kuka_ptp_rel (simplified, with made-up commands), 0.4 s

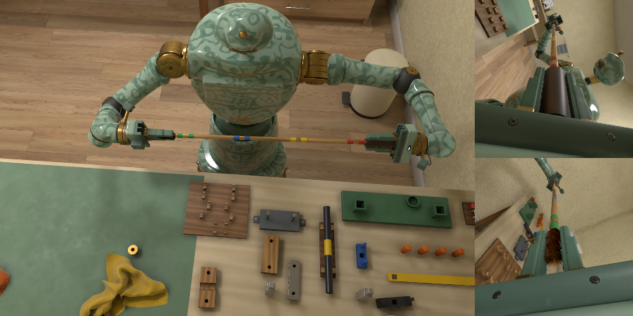R joints 36 48 9 120 -67 87 -151, 430 -207 241, -2 100 3, 18 -2 98, 17. L joints -13 83 43 91 -45 115 124, 419 396 258, 1 -100 -3, -49 -3 87, 25. Torso joints 162. Base. Camera 1042 39 1295, -46 -3 -89, -7 100 0

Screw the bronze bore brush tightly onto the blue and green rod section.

R: PTP_REL {A1 -1.60, A2 7.84, A3 -2.77, A4 0.92, A5 8.35, A6 -6.62, A7 39.87}
R: GRIP(12.1)
L: PTP_REL {A1 3.36, A2 -0.67, A3 -2.65, A4 0.05, A5 -0.68, A6 -0.09, A7 -41.63}
L: GRIP(0.0)
